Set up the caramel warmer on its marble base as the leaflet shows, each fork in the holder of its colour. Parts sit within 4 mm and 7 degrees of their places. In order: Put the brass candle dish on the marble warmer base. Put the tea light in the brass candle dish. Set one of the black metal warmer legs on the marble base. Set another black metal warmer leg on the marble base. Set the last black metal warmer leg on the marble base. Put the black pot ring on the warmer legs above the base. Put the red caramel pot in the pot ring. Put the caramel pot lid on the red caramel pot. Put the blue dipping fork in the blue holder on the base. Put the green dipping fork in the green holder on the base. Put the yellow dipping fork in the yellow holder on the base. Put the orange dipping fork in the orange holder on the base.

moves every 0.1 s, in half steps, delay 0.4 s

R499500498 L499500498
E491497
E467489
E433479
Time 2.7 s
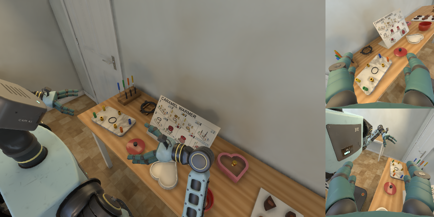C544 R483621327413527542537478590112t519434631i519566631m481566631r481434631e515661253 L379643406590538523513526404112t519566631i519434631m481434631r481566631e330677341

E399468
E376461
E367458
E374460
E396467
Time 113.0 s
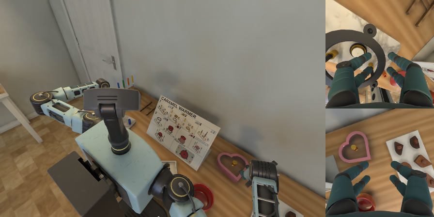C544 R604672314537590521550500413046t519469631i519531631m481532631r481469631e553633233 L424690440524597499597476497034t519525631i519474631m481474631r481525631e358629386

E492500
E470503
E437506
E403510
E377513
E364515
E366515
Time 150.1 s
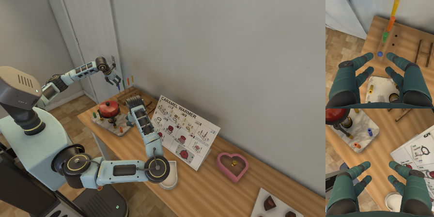C544 R466671396493594532597499525038t519473631i519527631m481527631r481473631e497642311 L413670498517590540592500461027t519522631i519478631m481478631r481521631e335644449

hold
L498518499
L498536499
L498550499
L498552499
L498552499
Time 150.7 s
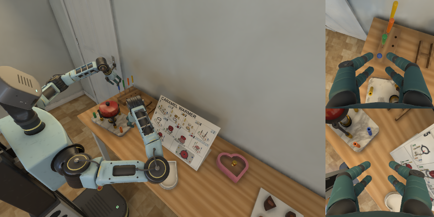C544 R466672396493595532597499525038t519473631i519527631m481527631r481473631e497642310 L413670498517589541592500461027t519522631i519478631m481478631r481521631e335644449

L500550497
L500548497
L500542497
L497530498
hold
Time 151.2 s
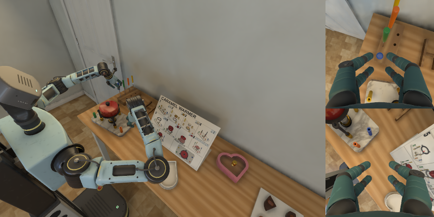C544 R466672396493595532597499525038t519473631i519527631m481527631r481473631e497642310 L413679499517589541592500461027t519522631i519478631m481478631r481521631e334647448

hold
hold
hold
Lt500494500i500505500m500505500r500495500
hold
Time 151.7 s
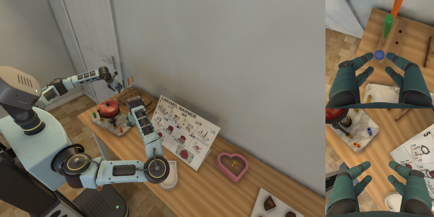C544 R466672396493595532597499525038t519473631i519527631m481527631r481473631e497642310 L413686498517589541592500461027t519522631i519478631m481478631r481521631e333650448

Lt500494500i500505500m500505500r500495500
Lt500494500i500505500m500505500r500495500
Lt500494500i500505500m500505500r500495500
Lt500494500i500505500m500505500r500495500
Lt500498500i500501500m500505500r500495500
Lm500505500r500495500
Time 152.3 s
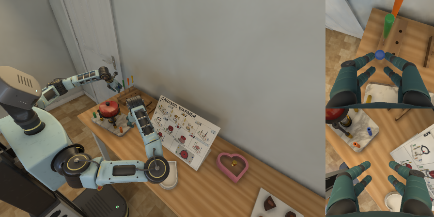C544 R466672396493595532597499525038t519473631i519527631m481527631r481473631e497642310 L413686498517589541592500461016t519516632i519483631m481483631r481516631e333650448

Lm500505500r500495500
Li500501499m500505500r500495500
Lm500505500r500495500
Lt500494498i500507498m500505498r500495498
Lt500490496i500514495m500510494r500490494
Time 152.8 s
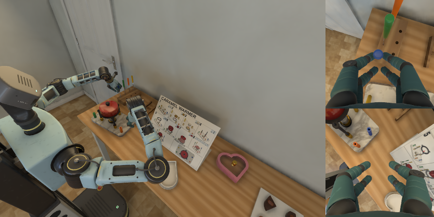C544 R466672396493594532597499525038t519473631i519527631m481527631r481473631e497642310 L413686498517589541592500461011t519512632i519485632m481490631r481510631e333650448

Lt500487494i500519492m500515491r500485491
Lm500514492
hold
hold
L500470497
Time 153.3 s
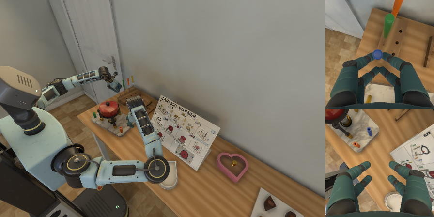C544 R466672396493595532597499525038t519473631i519527631m481527631r481473631e497642310 L413686498517589541592500461008t519510631i519486631m481494630r481505630e333650448

L500442497
L500418497
L502410491
L511418466500504500500
L526430434500510500500
L539452401500516500500
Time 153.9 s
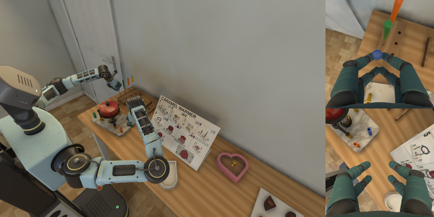C544 R466672396493595532597499525038t519473631i519527631m481527631r481473631e497642310 L413681498517589541592500461007t519509631i519486631m481494630r481505630e333649448

L550472377502520501500
L554486365502522501500
L557492357500524503500
L556494356499524502500
L557496354499524502500
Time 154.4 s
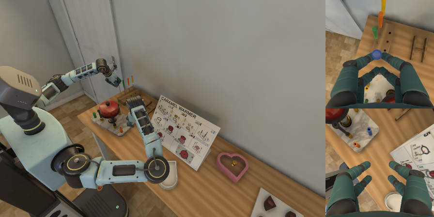C544 R466672396493595532597499525038t519473631i519527631m481527631r481473631e497642310 L417668488520589540590500456007t519509631i519486631m481494630r481505630e336644449

L557496354499522502500
L557496354499524502500
L557494354500524500500e569480485
L555496360500524500500e573478481
L545510380500520500500e559484482
